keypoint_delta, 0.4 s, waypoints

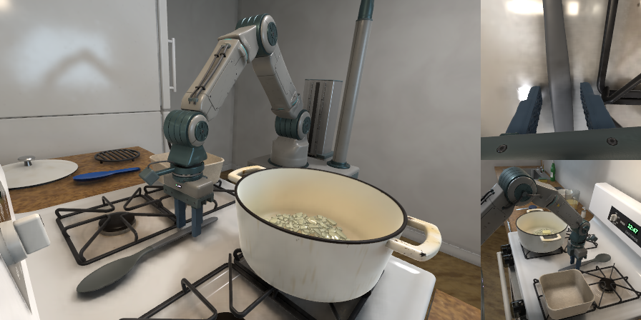R -102 315 483, 0 100 0, -79 0 61, 42. Camera 337, 1 30 95, 100 -5 0

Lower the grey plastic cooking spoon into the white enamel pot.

R500506500
